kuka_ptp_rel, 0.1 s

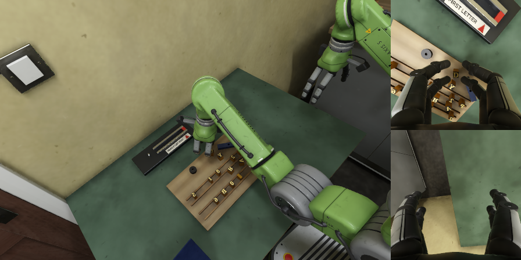R joints -2 -39 93 64 106 164 18, 421 -183 130, 0 0 -100, 0 100 0, 126, tips 18 -74 147, 18 74 147, -18 74 147, -18 -74 147. L joints 2 -6 55 66 123 137 -107, 535 239 62, 11 9 -99, 64 -77 0, 21, tips 18 19 146, 18 -18 146, -18 -18 146, -18 18 146. Torso joints 734. Base. Camera 154 426 703, 56 -25 -79, -57 -81 -16

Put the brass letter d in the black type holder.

L: PTP_REL {A1 0.02, A2 0.03, A3 -0.53, A4 0.19, A5 0.41, A6 -0.56, A7 0.41}
L: GRIP(21.0)
